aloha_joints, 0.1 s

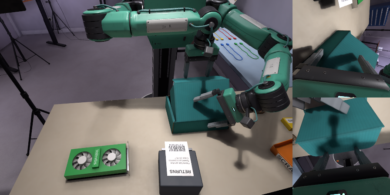R joints 99 16 -89 98 99 -92 82, 528 24 182, 0 0 -100, 1 -100 0, 79. L joints 78 23 -79 63 -52 81 -3, 670 23 105, -35 -70 -63, -45 -46 76, 110. Torso joints 599. Base. Camera 1067 -213 556, -74 4 -67, 7 100 -3
[1.368, 0.398, -1.375, 1.104, -0.912, 1.409, -0.047, 1.00, 1.736, 0.278, -1.550, 1.713, 1.736, -1.610, 1.434, 0.72, 0.599, 0.000, 0.000, 0.000]

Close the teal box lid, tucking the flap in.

[1.374, 0.406, -1.384, 1.135, -0.944, 1.394, -0.067, 1.00, 1.704, 0.282, -1.569, 1.725, 1.702, -1.584, 1.440, 0.72, 0.599, 0.000, 0.000, 0.000]
